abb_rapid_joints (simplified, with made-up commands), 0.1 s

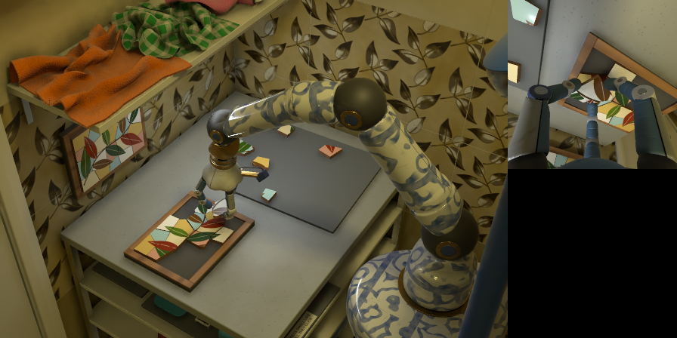R joints -19 31 -13 94 3 50 -82, 568 66 71, 11 -5 -99, 3 100 -5, 40, tips 0 -28 147, 24 14 146, -25 14 146. Torso joints 441. Base. Camera -162 1028 1206, 42 -63 -65, -84 -55 -1
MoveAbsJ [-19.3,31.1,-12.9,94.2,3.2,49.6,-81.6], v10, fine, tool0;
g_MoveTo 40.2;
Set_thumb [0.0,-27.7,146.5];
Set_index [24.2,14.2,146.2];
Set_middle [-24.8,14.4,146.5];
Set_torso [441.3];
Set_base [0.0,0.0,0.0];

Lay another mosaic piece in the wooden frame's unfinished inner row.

MoveAbsJ [-23.0,33.1,-9.5,91.1,0.0,49.8,-85.0], v400, fine, tool0;
g_MoveTo 25.3;
Set_thumb [0.0,-22.9,145.2];
Set_index [18.1,11.1,144.6];
Set_middle [-17.4,9.7,143.9];
Set_base [0.2,0.0,0.0];
